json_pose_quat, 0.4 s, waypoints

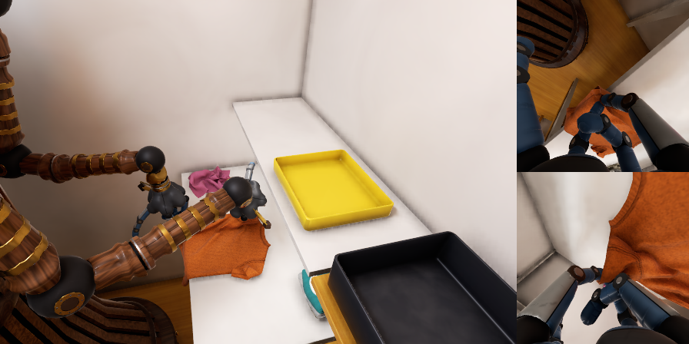R 654 66 906, 33 58 -75, -89 45 -5, 0, tips 0 -6 176, -26 0 113, 0 14 180, -139 0 161. L 395 91 856, 13 -4 -99, 10 99 -3, 0, tips 0 10 178, 139 0 161, 0 -10 178, 26 0 113. Camera 395 -660 1615, 30 75 -59, 94 -35 3
{"right": {"position": [0.654, 0.066, 0.906], "rotation": [0.314, -0.496, 0.792, 0.168], "gripper": 0.000, "thumb": [0.000, -0.006, 0.176], "index": [-0.026, 0.000, 0.113], "middle": [0.000, 0.014, 0.180], "ring": [-0.139, 0.000, 0.161]}, "left": {"position": [0.395, 0.091, 0.856], "rotation": [0.067, 0.051, 0.996, -0.016], "gripper": 0.000, "thumb": [0.000, 0.010, 0.178], "index": [0.139, 0.000, 0.161], "middle": [0.000, -0.010, 0.178], "ring": [0.026, 0.000, 0.113]}}

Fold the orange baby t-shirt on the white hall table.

{"right": {"position": [0.654, 0.061, 0.900], "rotation": [0.319, -0.494, 0.790, 0.172], "thumb": [0.000, -0.004, 0.175], "index": [-0.026, 0.000, 0.114], "middle": [0.000, 0.005, 0.176], "ring": [-0.140, 0.000, 0.161]}, "left": {"position": [0.394, 0.089, 0.855], "rotation": [0.075, 0.049, 0.996, 0.005], "thumb": [0.000, 0.004, 0.175], "index": [0.140, 0.000, 0.160], "middle": [0.000, -0.006, 0.176], "ring": [0.025, 0.000, 0.113]}}
